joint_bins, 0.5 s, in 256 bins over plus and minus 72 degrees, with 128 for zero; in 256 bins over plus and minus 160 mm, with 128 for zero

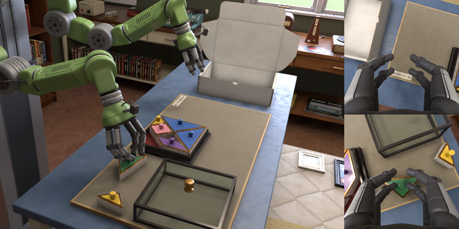R joints -4 -29 77 64 21 -101 141, 560 -206 72, 46 -14 -88, -30 -96 0, 20, tips 18 -17 147, 18 18 147, -18 18 147, -18 -19 146. L joints 14 -16 79 62 138 122 -132, 569 318 162, 42 11 -90, 24 -97 0, 34, tips 18 25 146, 18 -25 147, -18 -25 147, -18 25 147. Torso joints 737. Base. Camera 934 -919 620, -31 83 -46, 92 38 6

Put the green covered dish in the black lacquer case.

128 128 127 128 127 130 127 6 128 128 128 128 128 128 128 128 128 128 129 128 128 128 128 128 128 128 128 69 128 128 128 128 128 128 128 128 128 128 128 128 128 128 128 128
